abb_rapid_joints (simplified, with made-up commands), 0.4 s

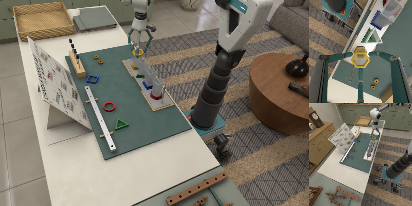R joints 102 65 -109 116 -91 79 -129, 421 -247 905, 0 1 -100, 100 0 0, 62, tips 0 -37 199, 32 19 200, -33 20 199. Torso joints 351. Base. Camera 893 729 1664, -37 -58 -73, -89 44 10
MoveAbsJ [101.9,64.5,-109.1,116.1,-91.1,78.6,-129.0], v10, fine, tool0;
g_MoveTo 62.0;
Set_thumb [0.0,-36.6,199.1];
Set_index [32.1,18.7,199.6];
Set_middle [-33.1,19.6,199.1];
Set_torso [350.9];
Set_base [0.0,0.0,0.0];

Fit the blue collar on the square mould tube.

MoveAbsJ [102.7,64.6,-108.5,116.2,-90.2,79.6,-128.9], v20, fine, tool0;
g_MoveTo 72.0;
Set_thumb [0.0,-42.3,199.1];
Set_index [36.4,20.8,199.6];
Set_middle [-36.9,21.4,199.1];
Set_base [0.1,0.0,0.0];
